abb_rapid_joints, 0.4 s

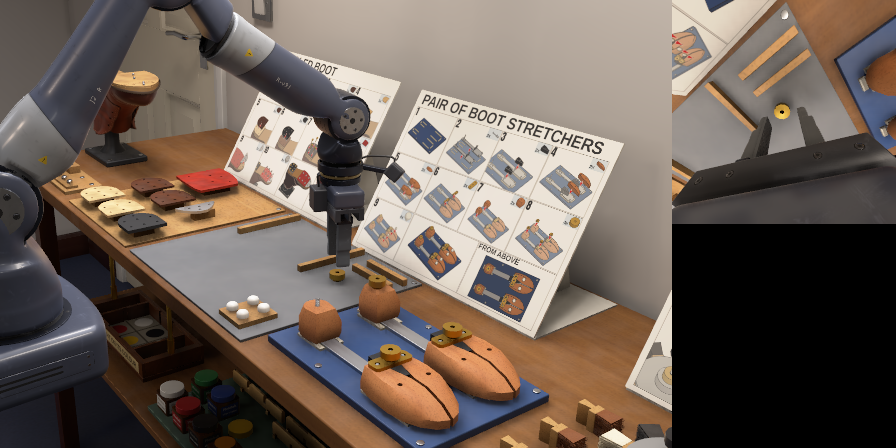R joints 14 45 80 0 56 9, 540 -120 49, -1 0 -100, -39 -92 1, 40. Torso joints 456. Base. Camera -248 -1079 577, 59 72 -36, 78 -63 2
MoveAbsJ [14.0,44.6,79.6,-0.3,56.0,9.1], vmax, fine, tool0;
g_MoveTo 39.9;
Set_torso [455.9];
Set_base [0.0,0.0,0.0];

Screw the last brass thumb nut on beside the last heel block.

MoveAbsJ [13.6,45.7,79.9,-0.3,54.7,9.1], vmax, fine, tool0;
